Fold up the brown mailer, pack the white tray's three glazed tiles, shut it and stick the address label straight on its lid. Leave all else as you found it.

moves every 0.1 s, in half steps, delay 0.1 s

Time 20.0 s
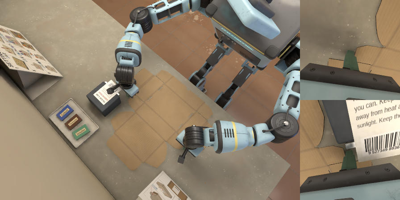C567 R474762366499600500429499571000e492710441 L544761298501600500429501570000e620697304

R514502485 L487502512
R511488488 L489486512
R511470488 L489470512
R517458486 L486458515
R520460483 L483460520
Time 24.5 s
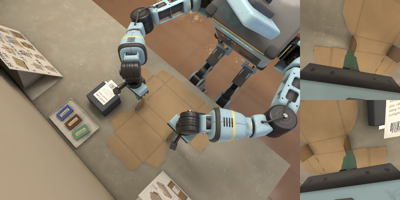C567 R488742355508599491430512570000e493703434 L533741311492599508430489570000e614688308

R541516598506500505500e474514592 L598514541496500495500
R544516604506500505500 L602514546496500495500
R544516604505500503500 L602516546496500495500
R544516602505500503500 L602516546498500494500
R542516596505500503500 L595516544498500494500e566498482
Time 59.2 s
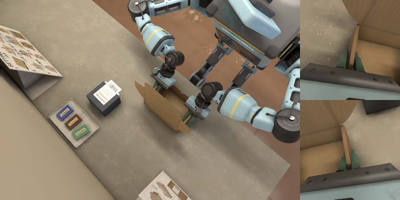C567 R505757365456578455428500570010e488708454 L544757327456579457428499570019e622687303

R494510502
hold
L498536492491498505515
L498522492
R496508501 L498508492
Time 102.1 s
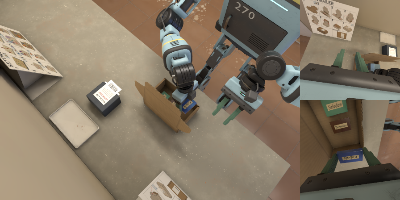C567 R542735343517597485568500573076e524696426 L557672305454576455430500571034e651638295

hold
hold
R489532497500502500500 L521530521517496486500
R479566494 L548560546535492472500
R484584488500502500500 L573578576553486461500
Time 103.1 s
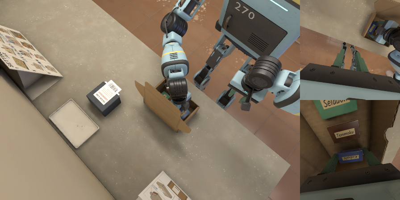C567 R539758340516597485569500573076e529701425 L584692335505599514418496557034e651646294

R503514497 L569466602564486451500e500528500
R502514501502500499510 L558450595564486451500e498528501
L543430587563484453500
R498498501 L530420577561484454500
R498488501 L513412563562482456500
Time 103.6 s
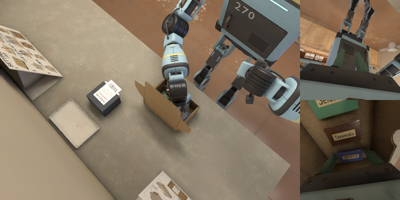C567 R539761340516597485569500573086e531702425 L600679361537564567411504546034e651653295

R498474501 L499406551560480458500e501524502
R497462503e483488505 L484400536559478459500e501520502
R498454507e480486508 L470398524556476458500e501524504
R500438513 L455400512554474458500e499526504
R503428516500500500500 L443406499554474458500e499526504
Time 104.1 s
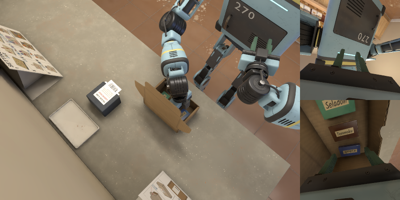C567 R539752341516597485569500573086e528700426 L597653371535506593408518534034e651659295

R505432515 L430412484552472459500e499526504
R501442518499496502460 L418418471550468458500e502524506
R487448531492474509460 L410432459548468458500e502524506
R471440542482450516460 L403442450545468457500e502522506
R462440545479440519466 L396458440545466455500e502522506
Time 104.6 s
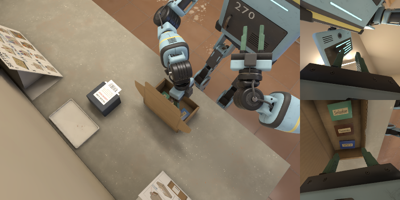C567 R537734347514597482559507580061e521697430 L577632364503455589411540523034e650665297

R459440538479438519500 L392470428542464454500e504520505
R457440530481438520500 L391488418540464452500e503520503
R458442526483438520500 L393504411537466451500e501520504
R458444521483438520500 L394522407536466447500e502520506
R457442517481436520500 L397534404534466448500e502516506
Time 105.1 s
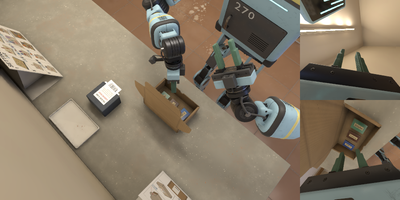C567 R526718356510595471503529596035e508689443 L549627344454436561429568518034e650671298

R455448516484436522500 L405554401534468446500e502516506
R452454515486438521500 L413570401532468442500e501516504
R452456513483438520500 L425582404530470441500
R452460515483436520500 L436596407530474441500
R450464515483436520500 L448608411530476441500
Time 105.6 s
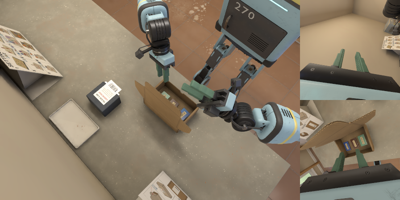C567 R513705360512592462444538574035e501680453 L526644318413458525465590527034e651674299

R450468515483436520500 L460616418529478439500
R448476516483438520500 L476622428529480437500
R448482516481438518500 L491622438529484437500
R448490516480436517500 L508626450531488436500e502456487
R448496516478436517500 L521620460531492438500e500452487
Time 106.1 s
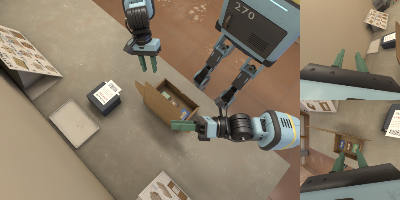C567 R500698364520587456408533522035e498675460 L519676299401510504510586550034e651673299

R450504515476438518500 L536614474533496438500e499462490
R450514515476438516500 L548606487535500437500e498476494
R454522514475436514500 L559590503538504440500e497488497
R459528508472438513500 L565574516539508442500
R465540502472442511500 L575556527541514443500
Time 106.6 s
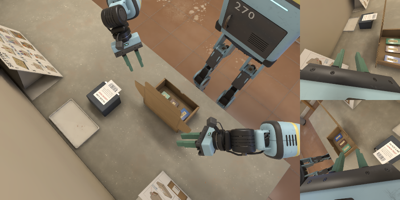C567 R486700369536581453409518461035e498675462 L530704295421559516550548573034e651665296

R472542498471450509500 L578532535543516449500
R482540495475460508500 L569512533538516461500
R488534493481470506500 L553500530529514472500
R494520495490482503500 L528496517516510485500
R499508498496494501500 L508498506
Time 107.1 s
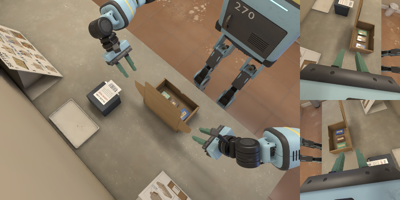C567 R481711368549573453430501428035e500678456 L548710303450573546569502573034e650665296

hold
R500500500
hold
hold
R498500501
hold
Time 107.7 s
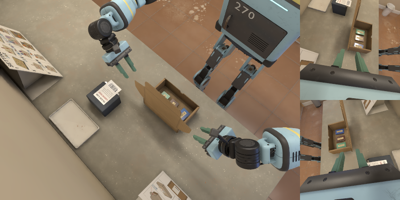C567 R481711368549573453431500428035e500678455 L548710303451573547569500572034e650665296

hold
hold
R512522486 L486518510e489502504
R527544473500502500500 L473538523e475512508
R538558465 L464552532e466522512
R537554464 L462554535
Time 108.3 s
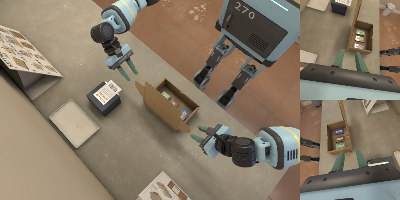C567 R483716365549573453431500428035e501681453 L545714305451573547570500572034e647666297

R530544470 L470544530
R521532481 L479532521
R513518488 L489518512
R506510494500500500465 L494510506500500500466
hold
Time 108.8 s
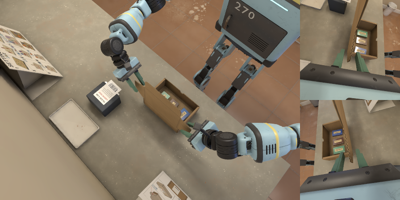C567 R490726358549573453430500428035e505686449 L538724312451573547570500572034e640671300

hold
hold
hold
hold
R502500499500504500500 L501500502500496500500
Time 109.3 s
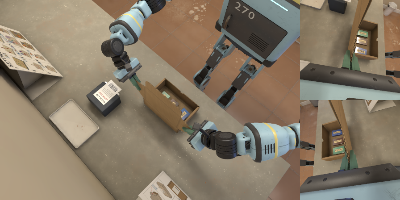C567 R491727358549573453430500428002e505686449 L538725312451573547570500572002e640671301

R506500505500526500500 L504502507500474500500
R511500509499548502500e497524585 L508502512498450501500e550474478
R516500512499552502500 L511502515498446501500e544462478
R515502508500546500500 L509504514500454500500
R511502503500542500500 L505504511501460498500e517486495
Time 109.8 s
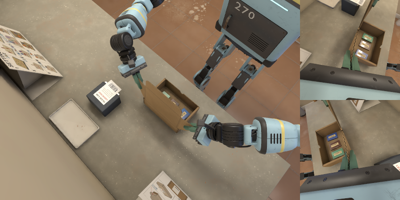C567 R493727360533573440413498450002e505690463 L539725314438573531546502589002e648667297

R511502503500542500500e516522537 L506504513501458498500e515508500
R513502502500542500500e525538528 L505506515500458500500e514532506
R513502502498542501500e533546519 L503506516500458500500e508552512
R513502502498544499500e531542513 L500506515500456500500e501556516
R516504499496552499500e536542508 L499506517499448502500
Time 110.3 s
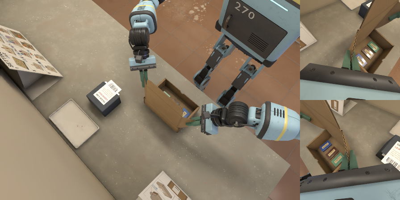C567 R496727361506572431401497488002e510697473 L540725318430571504509503600002e653671298

R520504498494562502500e547552498 L498508520497438505500
R522506497492568500500 L494508523498432507500
R522506495489570499500 L492508523499428509500
R521506494487568500500 L492508521497432511500
R521508494484564501500 L492510521496436516500
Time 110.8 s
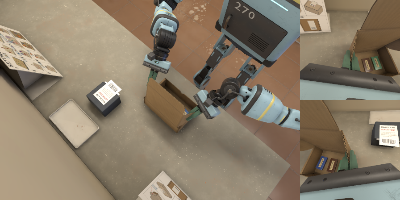C567 R501727361464567435411496545002e524712471 L540725323435566462452503588002e644688307

R518512499477546507500 L498512520489454520500e454544549
R519516507473522515500 L506516519482478522500e487532531
R516520512471506521500 L512520517474494525500e510530520
R517522514470500524500 L515524516473498527500e517530520
R515524514470500526500 L513526515473500527500
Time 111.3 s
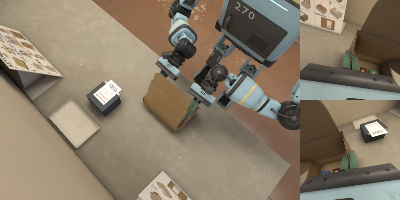C567 R506730362435546440432501574002e543723470 L541728328441547434425498566002e636700318

R512524513472500525500e546512540 L512526513474500525524
R511520507481498518500e533508527 L509520510480500517500
R505512503492498507500 L505512503490500507500
hold
hold
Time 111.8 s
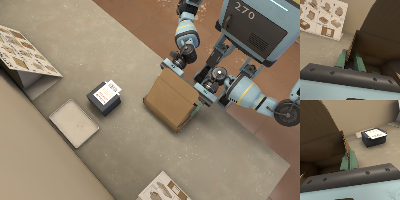C567 R509734365429521432431502573002e553726478 L544732331434521427425497567026e638705323

L509500508505500494500
L519498521511500488500
L526498530520500483500
L531498532525500478540e507498496
L526472536525514473540e509480474
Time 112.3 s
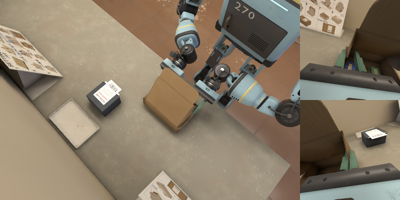C567 R509734365429521432431502573002e553726478 L547732335436531430425497566026e640706322

L516432537523538472540e513452448
L504410532518554471540e513428433
L491402524514560471540e507412433
L477408515510560472529e500404439
L467414508508562472500e496400447
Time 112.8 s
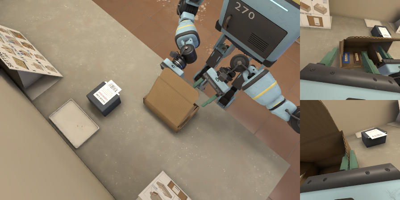C567 R509734365429521432431502573002e553726478 L550715343430559461452500588083e643692310

L460424500506564473500e491400457
L455432495505564475500
L452446494504562478500
L450456492501560477500
L450476494501560477500
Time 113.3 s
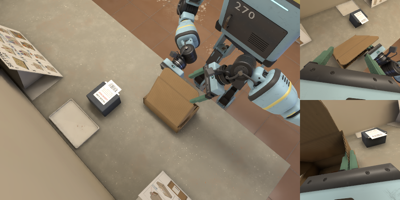C567 R509734365429520432431502573002e553726478 L540696344436577505508501600098e639668300

L448488495501560477500
L450502494501558477500
L449512497501554477500
L453518498502544480500
L461518497504532484500
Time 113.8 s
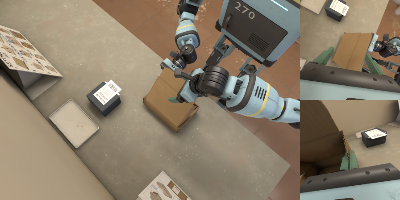C567 R509734365429520432431502573002e553726478 L526694342465588533558493581098e619659307

L475512495501518489500
hold
hold
hold
L500506500
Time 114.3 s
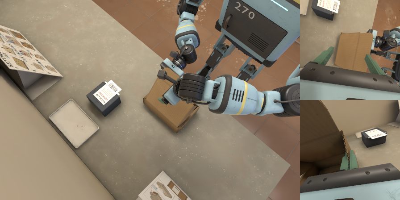C567 R509734365429520432431502573002e553726478 L521697342478590539569486571098e609658315

L504528507500498500500
L514550517501498498500
L523560527508498493500
L528556531514498490500
L525554528514500485500e505530503
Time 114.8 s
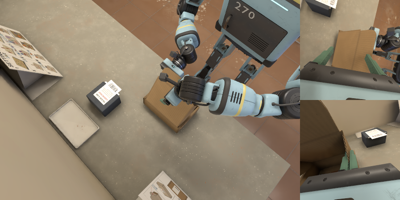C567 R509734365429520432431502573002e553726478 L523705345480589540568483572098e611664314

R500504500501500498500 L518554519514500485500e497526509
L510554512514500485500
L503552503514500485500
L498554499516500483500
R498502501501500498524 L494550494518500482500
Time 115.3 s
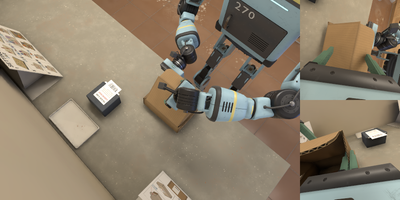C567 R509734365429519432431502573002e553727479 L528718350492584553564463568098e609671318

L494532494512500490500
hold
R499500498501500498500
R502500499
R512498511506500492500
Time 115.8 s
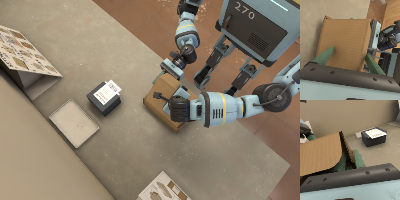C567 R509735365429521432431503573026e553726479 L527724350499579561560452563098e604673324

R524498524514500485500
R530500530521498479500
R535500531523498474500
R532502528525498473500
R527502527526498475500e482494495 L499506498496500501495
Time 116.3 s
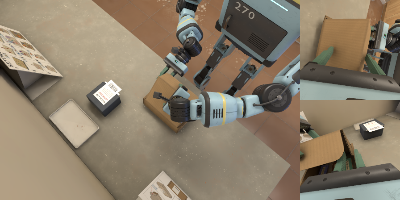C567 R515734371434540436431503573026e552726482 L527725350499579561560452563098e604673324

R515498543516498485500e483490520 L502516501486500510500
R504492560506500494500e491486553 L508526506477500520492
R493488571e490478570 L511532509470498526500
R479482567501498504509e478470572 L511532509471500528493
R457494536513486521500e454466548 L508532506473500527500
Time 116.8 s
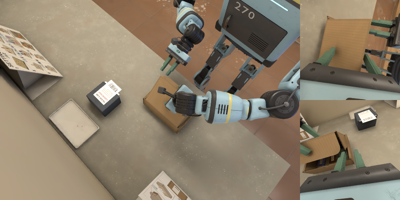C567 R518732384440555441431503573026e548722490 L528728351488586549565469570087e612675318

R435506499527476540500e435466514 L506534505472500525495
R423510480534470548500 L502530499475500522500
R422512478536470550500 L504528501479502519500
R425512481536470550500 L505526503482500516500
R428510484536470550500 L506522505486500510503
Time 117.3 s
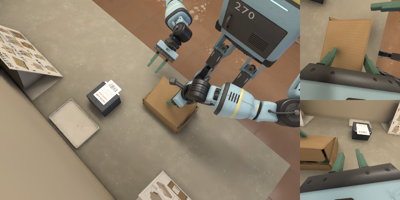C567 R502733386436548440424463553035e533713495 L530735352467590527568502573077e621678312

R429510486537470547500 L506518505494500506500
R428508484537470547500 L506516505497502503516
R430506484537472547500 L509516510499502498500e502500499
R431506486537472547500 L512514511503500497511
R438506488536474543500 L515518516
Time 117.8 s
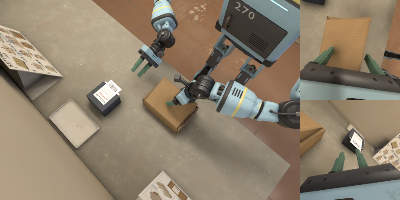C567 R482735382433539437442419511035e520703493 L531739354461590521568513572097e623680312

R442506488533476540500 L514522512
R451504490527480534500e473474487 L509522510
R464502492520484525500 L506520505
R480500496511490515500 L505518503
L503518503
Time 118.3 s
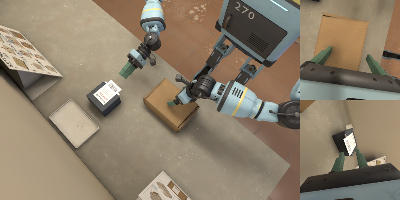C567 R468737379434535434474406477035e512697489 L533742356461590522568512572106e624682312

L502514501
L502512501
hold
L502506501
L502494501
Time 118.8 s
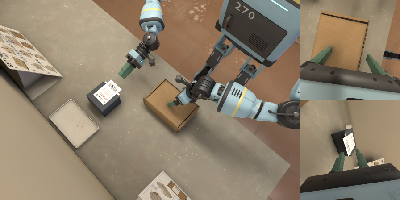C567 R467736379434534433477406476035e512696489 L533744356461590522568512572106e624683312

L502476501
L500446500501500498500
L497430497501500498460
L487444485504500499460
L477464472506500500460
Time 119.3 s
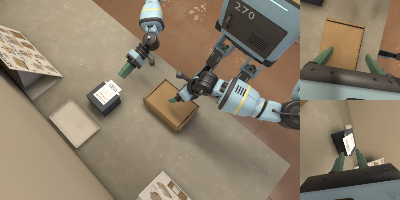C567 R467736379434534433476406476035e512696489 L533733356463590523568510573092e624678310

L470474465508500500460
L469474466508500500460
L470474465508500500460e486482502
L472474465508500500460e486482502
L473474466508500500500e485486505
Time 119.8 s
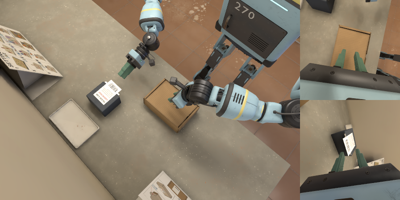C567 R467736379434534433476406476035e512696489 L526725346463588529568504573020e621674310

L475478472508500500500
L478482475506500500500
L484486482
L493492490502500499500
hold
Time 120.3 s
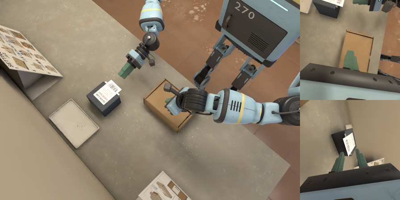C567 R467736379434534433476406476035e512696489 L520720340464587534568500573000e617672312

hold
hold
R488514483
R475528466
R466528458
